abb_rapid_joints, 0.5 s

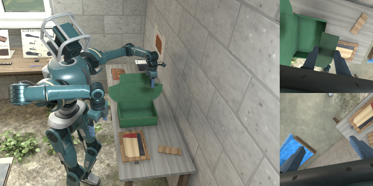R joints -20 132 35 108 -50 85 -143, 388 -284 1248, 0 0 -100, 0 100 0, 110. L joints 86 63 -70 103 -90 101 70, 458 319 1141, 9 -4 -100, 50 -86 8, 38. Torso joints 494. Base. Camera 830 -1002 2064, -26 76 -59, 93 37 6
T_ROB_R: MoveAbsJ [-19.7,131.9,35.1,108.4,-50.4,85.5,-143.1], vmax, fine, tool0;
T_ROB_R: g_MoveTo 110.0;
T_ROB_L: MoveAbsJ [85.7,63.3,-70.1,103.2,-89.5,100.6,69.9], vmax, fine, tool0;
T_ROB_L: g_MoveTo 38.4;
Set_torso [494.4];
Set_base [0.0,0.0,0.0];

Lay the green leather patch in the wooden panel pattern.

T_ROB_R: MoveAbsJ [-19.8,131.9,35.1,108.4,-50.4,85.4,-143.1], vmax, fine, tool0;
T_ROB_L: MoveAbsJ [81.0,43.0,-77.5,101.5,-96.0,95.8,87.8], vmax, fine, tool0;
T_ROB_L: g_MoveTo 33.4;
